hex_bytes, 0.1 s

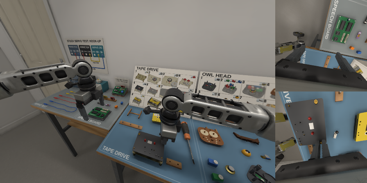R 114 375 244, 0 100 0, 22 0 98, 8. L -212 302 352, 0 100 0, 33 0 94, 102. Base. Camera 434, 0 49 87, 100 0 0

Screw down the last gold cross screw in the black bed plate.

800800800800800800CA980080080080080080012A800800800
